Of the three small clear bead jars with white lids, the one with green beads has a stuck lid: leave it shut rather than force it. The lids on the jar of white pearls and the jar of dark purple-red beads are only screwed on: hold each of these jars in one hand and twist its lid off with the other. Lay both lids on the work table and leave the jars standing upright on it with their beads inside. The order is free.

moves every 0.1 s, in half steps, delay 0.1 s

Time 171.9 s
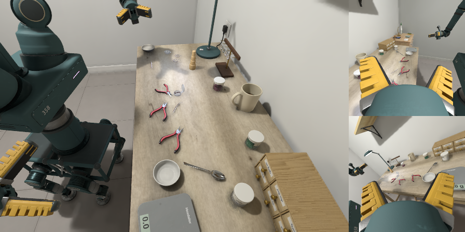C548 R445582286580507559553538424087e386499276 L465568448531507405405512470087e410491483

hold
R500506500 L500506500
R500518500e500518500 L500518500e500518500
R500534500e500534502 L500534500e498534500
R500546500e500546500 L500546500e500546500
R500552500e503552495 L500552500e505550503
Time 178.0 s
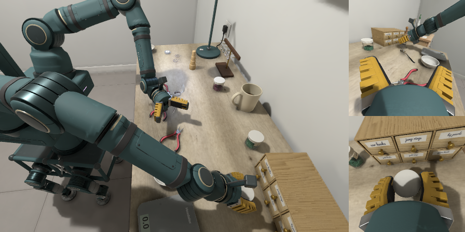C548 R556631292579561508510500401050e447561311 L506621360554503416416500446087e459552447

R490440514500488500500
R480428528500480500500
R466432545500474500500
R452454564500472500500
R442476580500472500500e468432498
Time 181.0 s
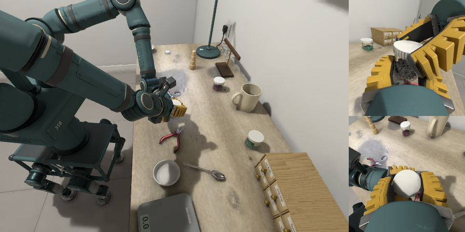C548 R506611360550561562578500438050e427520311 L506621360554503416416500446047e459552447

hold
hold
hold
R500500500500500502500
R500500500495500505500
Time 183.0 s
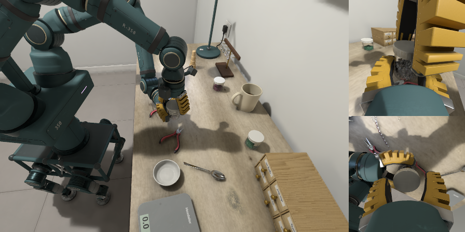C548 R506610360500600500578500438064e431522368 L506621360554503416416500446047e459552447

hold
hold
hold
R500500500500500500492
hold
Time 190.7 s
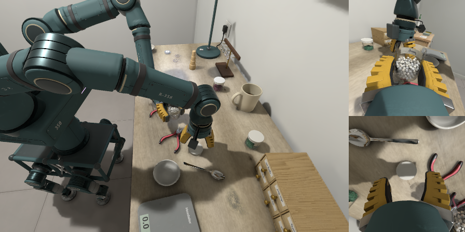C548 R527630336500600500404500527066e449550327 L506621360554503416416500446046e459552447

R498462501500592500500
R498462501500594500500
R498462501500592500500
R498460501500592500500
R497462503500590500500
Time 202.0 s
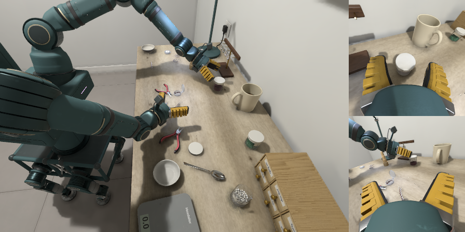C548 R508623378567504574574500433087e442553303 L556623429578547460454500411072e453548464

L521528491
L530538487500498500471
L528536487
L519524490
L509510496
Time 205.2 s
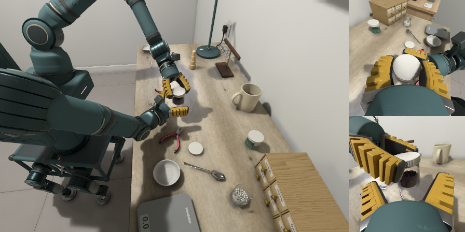C548 R508623378567504574574500433087e442553303 L510612379537547420409500458050e446531459

R500500500 L492500492
R500500502500500500460
R500500500500500500478
hold
hold
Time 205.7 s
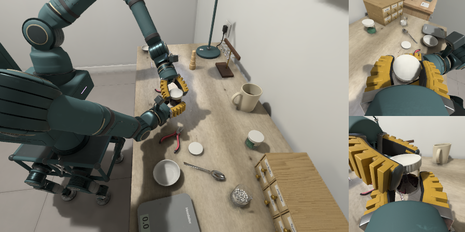C548 R508623378567504574574500433048e442554303 L508612377536547419409500459050e446530458

hold
hold
hold
L500500500500500498514
hold
hold
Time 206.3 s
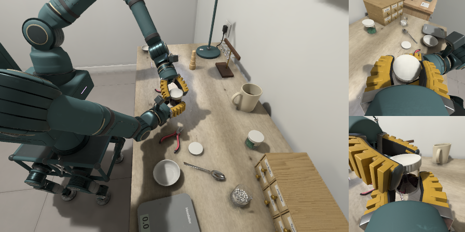C548 R508623378567504574574500433047e442554303 L508612377536547419409500459050e446530458

hold
hold
hold
L500500500503500503500
L500498500511500507500
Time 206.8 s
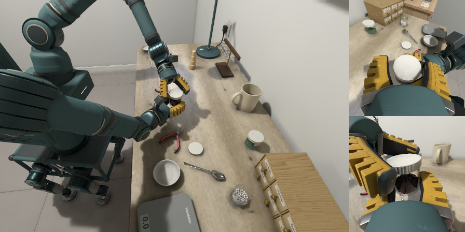C548 R508623378567504574574500433047e442554303 L508612377536547420409500459066e446530458

L498496500522502510500
L498494500533502515500
L500490498539500516500e472438400
L500488498543500517500e469444387
L500492502546500520500e468458382
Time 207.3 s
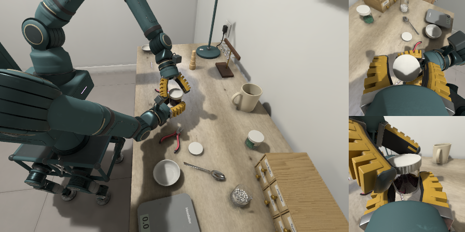C548 R508623378567504574574500433047e442554303 L508611377529568432408500460066e442520443

L501490502550498521500e472472385
R500500500 L500492502553504520500e478490393
L500496502558524515500e486508395
L500500502563548510500
L500500500558568509500
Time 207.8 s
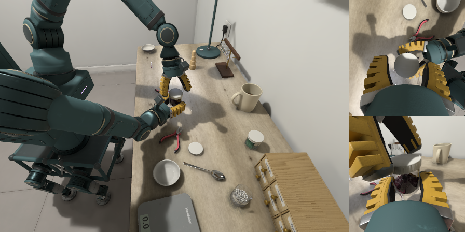C548 R508623378567504574574500433047e442554303 L508608377512594470405502468066e436514414

L498500500545578510500
L500502502526588505500
L500502500508594502500
L500500502502594500500
L500500502500594500500
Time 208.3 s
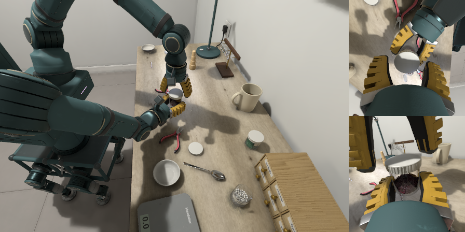C548 R508623378567504574574500433047e442554303 L508608377500600500409500542066e438520405

L498500500500596500500
L500500500500594500500
L500500500500594500500
L500500500500594500500
L500500500500596500500
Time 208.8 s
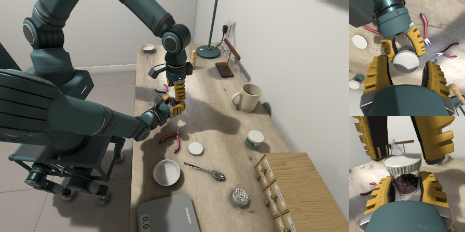C548 R508623378567504574574500433047e442554303 L508608378500600500476500597066e441521413

L500500500500594500500
L500500500500594502500
L498500500500594502500
L500502500500596500500
L500500500500594500500
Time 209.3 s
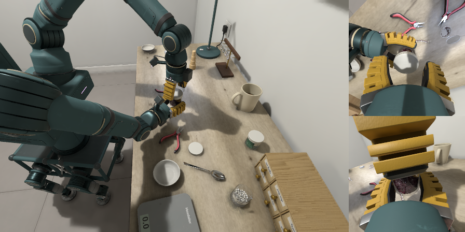C548 R508623378567504574574500433047e442554303 L508608378500600500562500578066e444523420

L500500500500594500500
L500500500500596500500
L500502500500594500500
L500502500500594500500
L500506500500594500500
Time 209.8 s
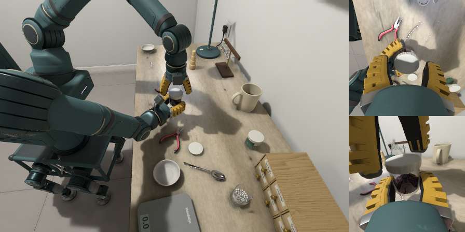C548 R508623378567504574574500433047e442554303 L508608378500600500600500500066e447525426

L500510500500592500500
L500512500500578500500
L500512500500564500475
L500508500500542500500
L500504500500524500500
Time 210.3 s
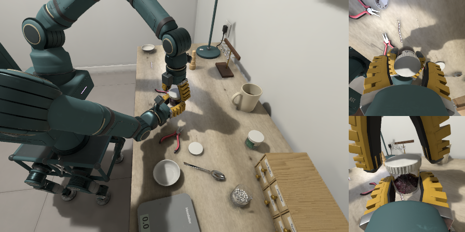C548 R508623378567504574574500433047e442554303 L508611378500600500571500430066e450529430

L498502500500512500500
hold
hold
L500500500
hold
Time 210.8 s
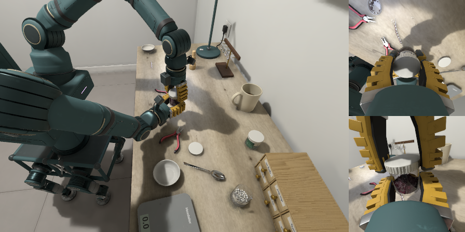C548 R508623378567504574574500433047e442554303 L508611377500600500562500422049e451530431

L500500500500500500491
hold
hold
L500500500500490500500
L500500500500478500500
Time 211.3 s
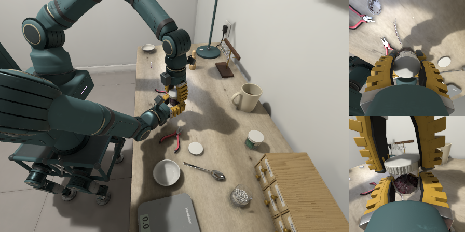C548 R508623378567504574574500433047e442554303 L508611377500600500563500422049e451530431

L500500500500466500500
L500500502500456500500
L500500502500442500500
L500500500500426500500
L500500500500410500500
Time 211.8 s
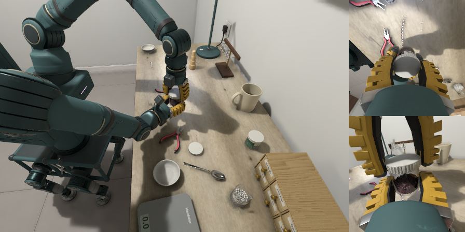C548 R508623378567504574574500433047e442554303 L508611377500600500589500455049e449529429

L500500500500398500500
L500500500500394500500
L500500500500392500500
L498500500500390500500
L498500500498390500500
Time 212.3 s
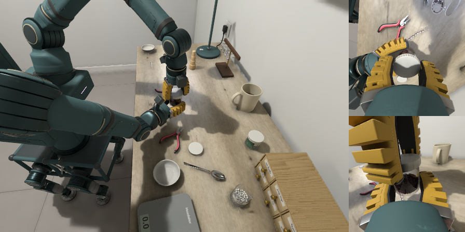C548 R508623378567504574574500433047e442554303 L508611378500600500588500548049e447525422

L500500500498390500500
L500500500500392500500
L500500500500392500500
L500500500500394500500
L500500500500392500500
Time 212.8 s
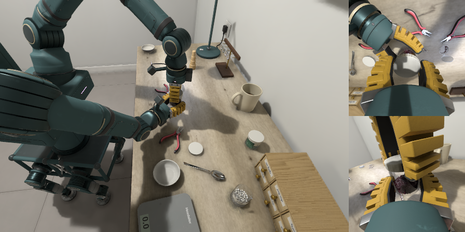C548 R508623378567504574574499433047e442554303 L508611378500600500503500600049e443522415

L500500500500392498500
L500500500500392498500
L500498500500390498500
L500500500499394498500
L500500498499390498500
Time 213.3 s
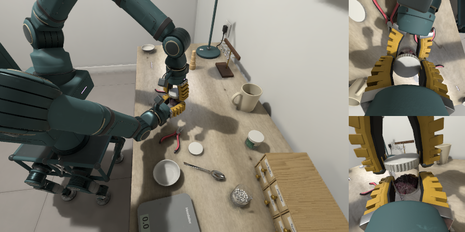C548 R508623378567503574574499433047e442554303 L508611378500600501417499555049e440521406

L500498500500390500500
L500498500500390500500
L500498500500390498500
L500498500500396498500
L500498500500408498500
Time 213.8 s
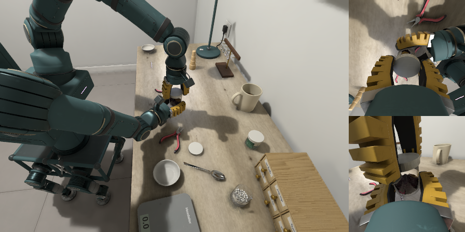C548 R508623378567503574574499433047e442553303 L508611378499600500410499456049e436522397

L502496500500426498500
L502492500500444498500
L500490500500462500500
L498494500500480500500
L500498500500494500500
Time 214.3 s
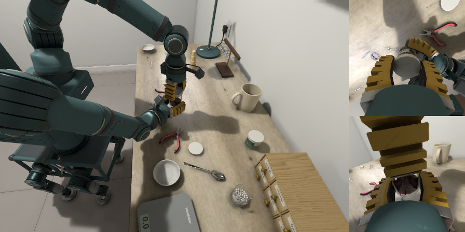C548 R508623378567504574574500433047e442554303 L508609378500600500447500415049e433523391

hold
L500502500500500500500
L500500500
L500490500
L498480501500504500500
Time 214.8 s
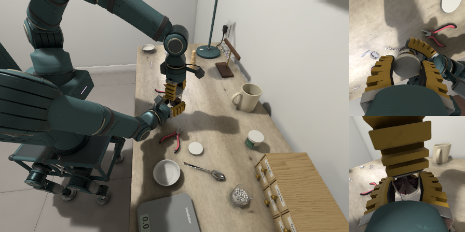C548 R508623378567504574574500433046e442554303 L508609377500600500448500415049e433523391

L486476513500512500500
L470476529500520500507
L450484549500526500500
L434492565500530500500
L428500572500530500500
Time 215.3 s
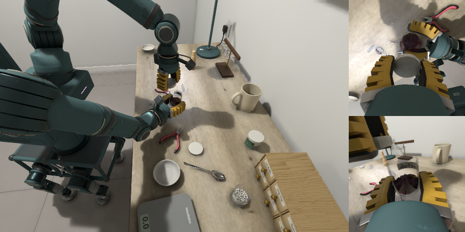C548 R508623378567504574574500433046e442554303 L500603385501600500435500424049e428514396

L427504574501532502500
L431514569501534502500
L436530564502536500500
L453552548500534500500
L466572535500536502500
